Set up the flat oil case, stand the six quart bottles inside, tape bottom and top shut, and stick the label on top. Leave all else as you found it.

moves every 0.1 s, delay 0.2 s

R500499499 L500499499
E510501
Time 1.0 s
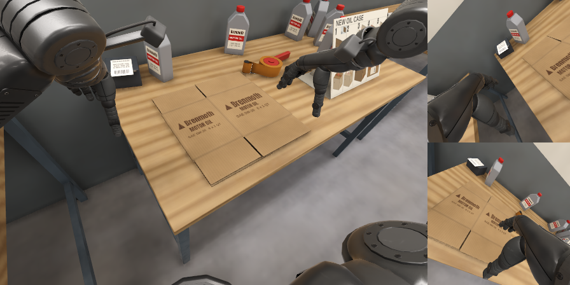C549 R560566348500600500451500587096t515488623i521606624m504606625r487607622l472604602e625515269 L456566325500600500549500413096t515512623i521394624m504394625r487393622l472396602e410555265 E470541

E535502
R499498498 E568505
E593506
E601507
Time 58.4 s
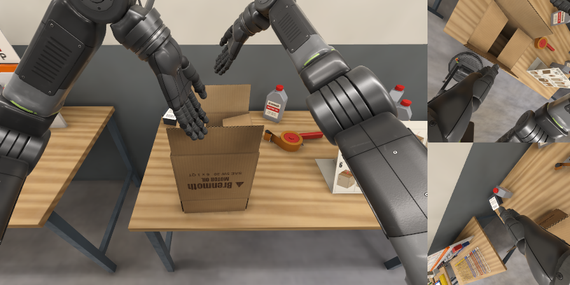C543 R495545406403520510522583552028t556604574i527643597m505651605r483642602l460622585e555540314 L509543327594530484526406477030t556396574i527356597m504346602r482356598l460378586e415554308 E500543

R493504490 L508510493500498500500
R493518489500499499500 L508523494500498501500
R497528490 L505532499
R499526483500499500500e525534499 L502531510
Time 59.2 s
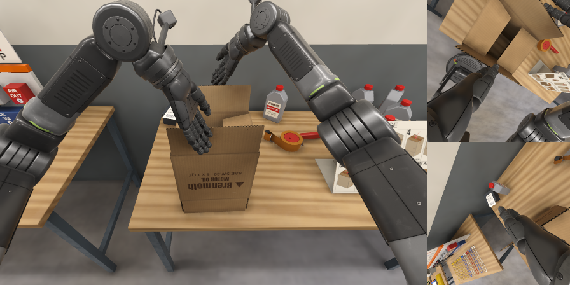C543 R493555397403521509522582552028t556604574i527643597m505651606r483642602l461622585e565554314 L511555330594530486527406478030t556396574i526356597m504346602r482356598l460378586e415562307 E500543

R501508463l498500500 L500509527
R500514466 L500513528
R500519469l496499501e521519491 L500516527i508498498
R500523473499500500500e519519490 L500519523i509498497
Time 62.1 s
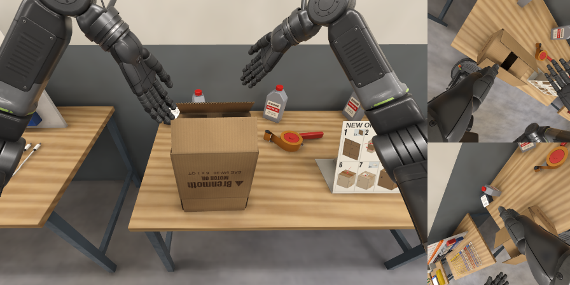C543 R516543381403521508522582552028t556604574i527643597m505651606r483642602l460623585e590559308 L489545343594530486527406477030t556396574i527356597m504347602r482356598l460378586e406557304 E500543

Lt514509503i499502501m500501501
Rl499502498 Lt529536517i497504503m500504502r501502502l501499499
Rl499501498 Lt522570533i495510508m500514507r503506504l503499499
Lt488595537i495510507m500519505r504508504l507498499
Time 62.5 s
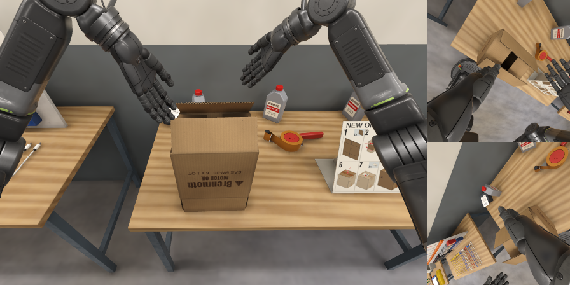C543 R515543381403521508522582552028t556604574i527643597m505651606r483642601l460623585e590559308 L489545343594530486527406477034t563401576i526358598m504347602r482356598l460378586e406557304 E500543

Lt443600520i497509506m500513502r504508503l508499500
Rl500501498 Lt440568503l506499499
Lt460534493m500503500r501505502
Lt482516490
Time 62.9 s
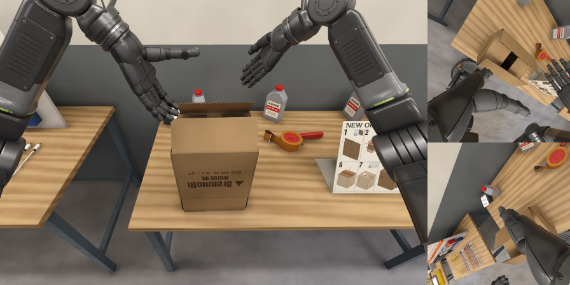C543 R515543381403521508522582552028t556604574i527643597m505651606r483642601l460622587e590559308 L489545343594530486527406477096t545512618i521370606m504367608r487365603l468376584e406557304 E500543

Rl500502498 Lt494508492
Rr500500499l500501499 Lt496505495
Rt505496502i500497503m500502497l500501498 Lt498501498
Rt520477514i498490510m500496503
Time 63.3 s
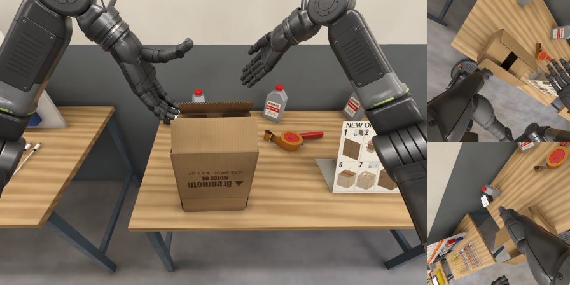C543 R515543381403521508522582552028t556604574i527643597m505651606r483642602l460622587e590559308 L489545343594530486527406477096t517536607i521370607m505369608r488369604l470377586e406557304 E500543

Rt520448532i496477520m499481513r501492506l502497503
Rt494422544i495468522m499466516r503482512l506493507
Rt449411536m500466513r504475514l509487511
Rt445435518m500480505r503482509l507491507
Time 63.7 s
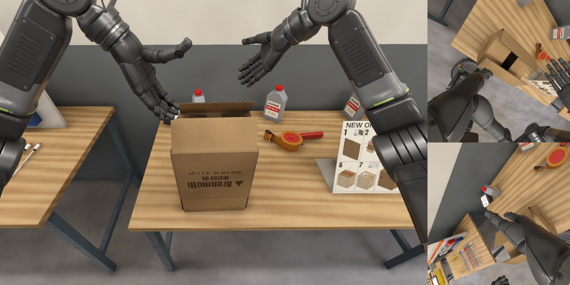C543 R515543381403521508522582552048t577569597i524627612m504637617r484635608l462618591e590559308 L489545343594530486527406477096t516536606i521370607m505369608r488369604l470377586e406557304 E500543

Rt459465502i499493503m500490501r501487505l505493505
Rt484485497m500495500r500492503
Rt492494498i500498501
hold
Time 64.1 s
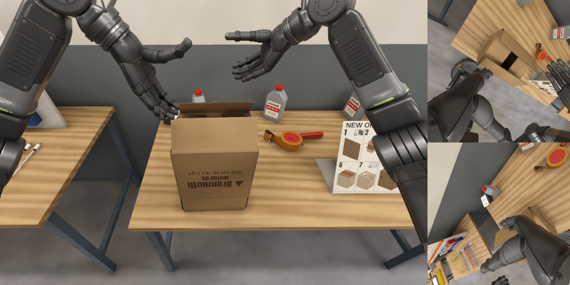C543 R515543381403521508522582552096t520492625i521606624m504608625r487611620l471604602e590559308 L489545343594530486527406477096t516536606i521370607m505369608r488369604l470377586e406557304 E500543

Ri500501500
R500499498501500499500 L499500499500501501500t500496504i500504504m499506504r500504504l502505505
R501499498503499498500 L497500502501503503500t500490509i500510509m499511509r500510508l502505506
R502498496506498495500e505495499 L494501506502505506500t500489509i500512510m500513510r500512510l501505506e503488502
R504497495509497491500 L489501512504508509500t500491507i500507505m500505504r500505504l500504504e502481502
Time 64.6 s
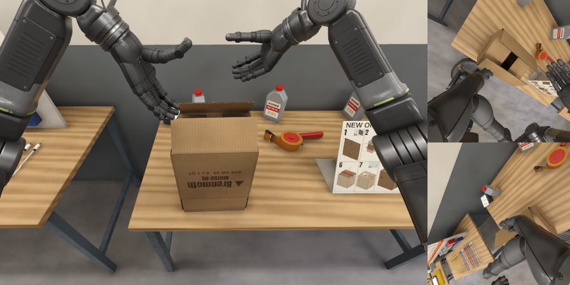C543 R515543381403521509522582553096t515488623i521606624m504607625r487607622l472604602e590559308 L489545343594531486527407477096t516535607i521371608m504370609r488370605l470378587e406557304 E500543

R505496493512496487500 L485502516505511512500i500503501m500501500r500505503e501473502
R506496492514495486500 L482502518507513514500t500494502i500508503m500504500e504467502
R505497491515495485500 L482503518507514515500t499505497i500502502m500503502e504464500
R505497491516495485500 L482503519508514515500t499502499i500500501e505465499
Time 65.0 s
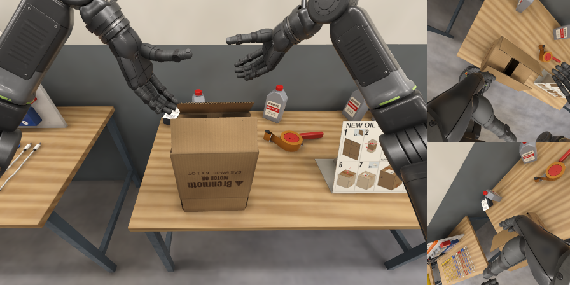C543 R517543379405530508528573562096t515488623i521606624m504607625r487607622l472604602e592557307 L485546347589541479534411470096t516523617i521382617m504380617r488380614l472385595e406550304 E500543

R505497491516495485500 L482503518508513514500t500494502i500502500m500501500e507470500
R505497491515495485500 L482503518509513514500t500500499i500499499m500499500e508474499
R505497491515495485500 L482504518509513514500t500501500m500499500e508479499
R505497491515495485500 L482504518510513514500t500503499e509483500
